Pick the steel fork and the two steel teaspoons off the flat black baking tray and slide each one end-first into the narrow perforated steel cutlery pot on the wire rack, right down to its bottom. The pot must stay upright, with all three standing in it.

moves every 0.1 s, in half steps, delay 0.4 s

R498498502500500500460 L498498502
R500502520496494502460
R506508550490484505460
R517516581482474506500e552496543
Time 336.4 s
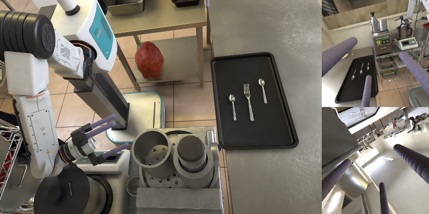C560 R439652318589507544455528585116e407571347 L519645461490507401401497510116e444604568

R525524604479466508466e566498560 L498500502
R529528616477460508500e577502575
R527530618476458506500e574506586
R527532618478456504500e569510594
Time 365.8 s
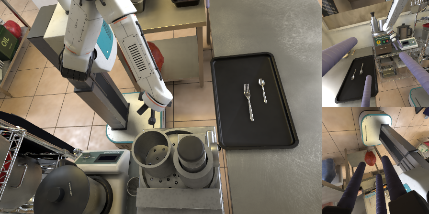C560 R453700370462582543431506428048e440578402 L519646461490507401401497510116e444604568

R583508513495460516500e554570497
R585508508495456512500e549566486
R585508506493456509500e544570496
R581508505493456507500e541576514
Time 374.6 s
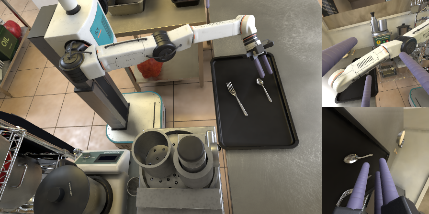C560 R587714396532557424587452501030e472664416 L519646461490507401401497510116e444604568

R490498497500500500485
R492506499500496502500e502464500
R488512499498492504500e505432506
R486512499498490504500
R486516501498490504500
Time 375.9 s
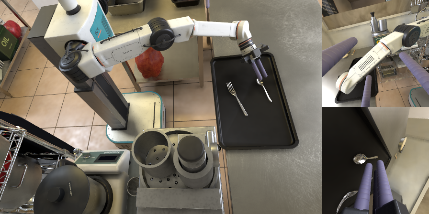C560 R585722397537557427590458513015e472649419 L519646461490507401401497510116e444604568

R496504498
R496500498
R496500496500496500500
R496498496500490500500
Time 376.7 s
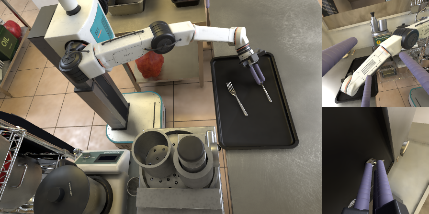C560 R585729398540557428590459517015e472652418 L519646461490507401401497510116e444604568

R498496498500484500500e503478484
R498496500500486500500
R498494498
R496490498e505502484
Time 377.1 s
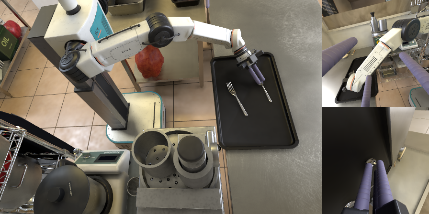C560 R585729398548557434587459528015e472641416 L519646461490507401401497510116e444604568

R496484498500504502500
R498476496500512500500
R496470496500522500500
R494470499500528500500
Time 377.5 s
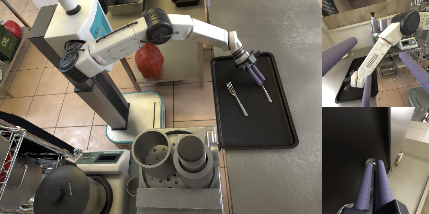C560 R585729398555557439584459536015e472635414 L519646461490507401401497510116e444604568

R494478499500524500500
R494488499500516500500
R494494497
hold
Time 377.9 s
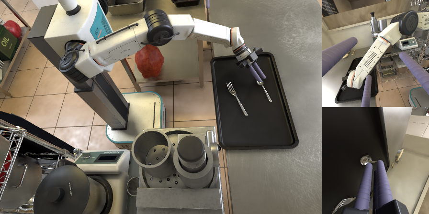C560 R585724398549557434587459529015e473637413 L519646461490507401401497510116e444604568

hold
hold
hold
hold
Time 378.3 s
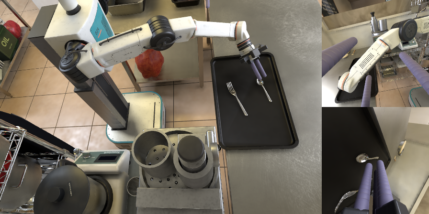C560 R584721398540557428590459517015e473644414 L519646461490507401401497510116e444604568

hold
R498496500
hold
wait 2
R500502502504502500531
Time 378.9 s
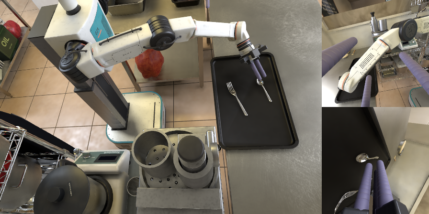C560 R584721398540557428590459517015e473644414 L519646461490507401401497510116e444604568

R502506504506504501500
R502512498508502503500
R499516492508500503500
R499518490506500501500
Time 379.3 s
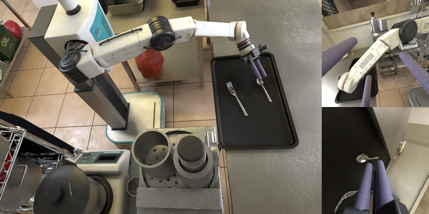C560 R585721398540557428590459517015e473645414 L519646461490507401401497510116e444604568

R497522492
R495522494
R494518497
R494512499
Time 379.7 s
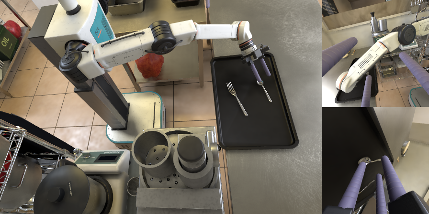C560 R586724399537562431591460514046e474650413 L519646461490507401401497510116e444604568

R494506497
R494502497
hold
hold
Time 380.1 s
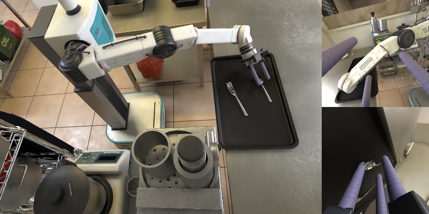C560 R586729398537563432591461513046e473656413 L519646461490507401401497510116e444604568

R491498495
R491496495
R491494495
R491496495500500500500
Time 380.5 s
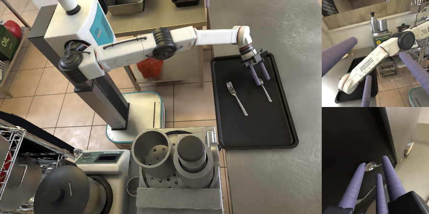C560 R586730398537563431591460513046e473658413 L519646461490507401401497510116e444604568

R491500495
R492502497
hold
hold
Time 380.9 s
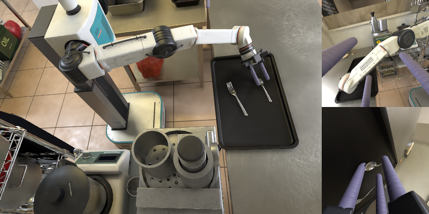C560 R586730398537563432591461513046e474655413 L519646461490507401401497510116e444604568

hold
R494502499502500500485
hold
hold
R496498496500500500500
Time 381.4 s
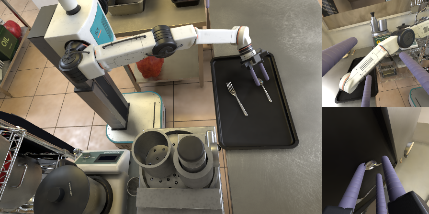C560 R586730398537563431591461513046e474655413 L519646461490507401401497510116e444604568

hold
R496498498500500500495
hold
hold
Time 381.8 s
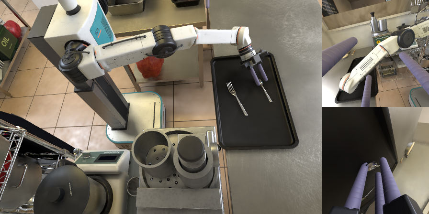C560 R585731398537563432591461513034e474655413 L519646461490507401401497510116e444604568

hold
hold
R494492497
R494484497
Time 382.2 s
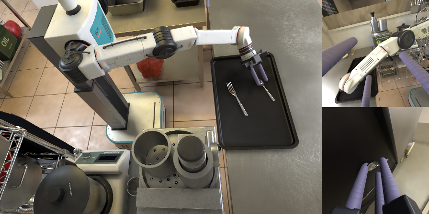C560 R586731398537563431591461513033e473657413 L519646461490507401401497510116e444604568

R491472495
R486458495
R482448496500504500500
R473446494500508500500
R467454493500510500500
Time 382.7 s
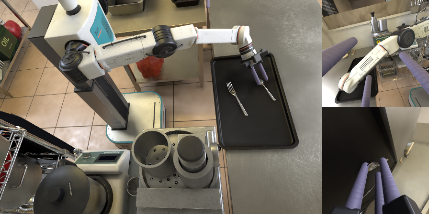C560 R586729398537563431591461513033e474655413 L519646461490507401401497510116e444604568

R465462491500512500500
R471476493502512502500
R486488495
R496496496500502500500
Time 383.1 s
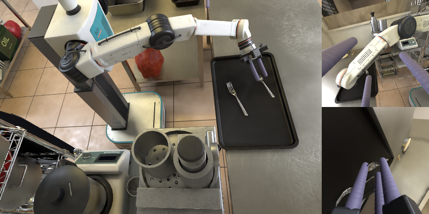C560 R582719397535562430591460510033e473641412 L519646461490507401401497510116e444604568

hold
R496498498
hold
hold
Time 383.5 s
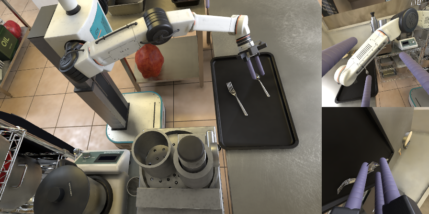C560 R578714396530563429592461504033e472634412 L519646461490507401401497510116e444604568

R486476495506506497500e503490488
R471458493510516495500e496466480
R440450479509526493500e488438483
R411454466508534495500
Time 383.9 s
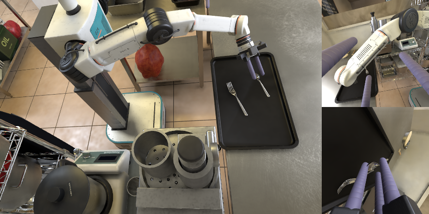C560 R578715396530563429592461504033e472634412 L519646461490507401401497510116e444604568

R400458455504538496500
R399462449500540496500
R401466447498540496500
R403468447497540494500
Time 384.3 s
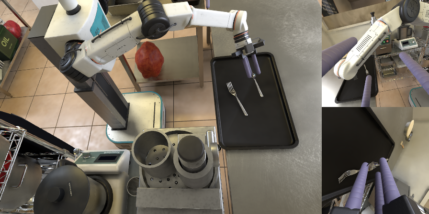C560 R569707393524566428590457490033e470623409 L519646461490507401401497510116e444604568

R403470448497540492500e477460492
R403472450495540492500e477464494
R403476452495540492500e478468500
R404480456495540490500e478470502
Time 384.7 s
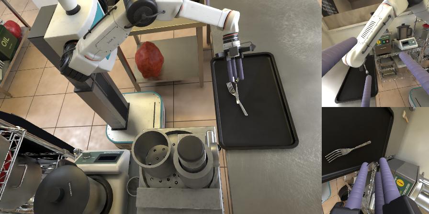C560 R548699383506565425581453466033e463606408 L519646461490507401401497510116e444604568

R406484460495538490500
R410486462495538490500
R412488464497538490500
R417490465497538488500
